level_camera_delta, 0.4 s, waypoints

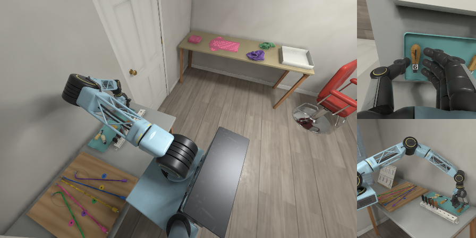R -507 934 772, 0 100 -2, -34 -2 -94, 28, tips 0 -27 176, 30 24 178, 0 24 178, -30 24 178. Base. Camera 968, 0 82 57, 100 0 0

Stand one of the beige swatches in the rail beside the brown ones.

R499522499501499500501t500502500i500499500m500500500r500499500 B500500500
